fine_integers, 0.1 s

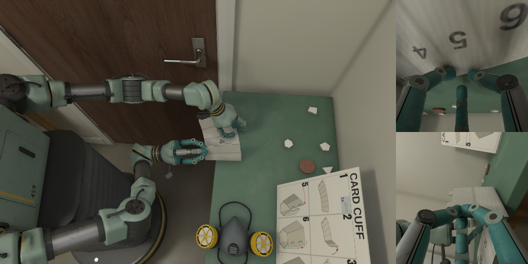R 568 85 70, 98 -14 17, 20 35 -91, 0, tips 0 -6 145, 5 2 145, -7 4 146. L 695 173 20, 41 -13 -90, -16 96 -21, 21, tips 0 18 146, 16 -9 147, -16 -10 146. Base. Camera 593 -250 927, -4 43 -90, 99 -10 -9
56789,8484,6985,-7481,12943,-10884,0,0,-631,14503,516,184,14545,-665,381,14591,69513,17319,2033,-2797,27131,-2447,2101,0,1823,14634,1637,-940,14669,-1577,-951,14606,0,0,0

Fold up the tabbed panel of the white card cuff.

57153,10481,6400,-10117,11844,-12917,4058,0,2039,12483,-2750,-1544,11217,2802,-1619,11214,69451,17267,1612,-2818,27170,-2476,2522,0,2277,14820,1709,-1016,14717,-1603,-979,14620,9,-6,5
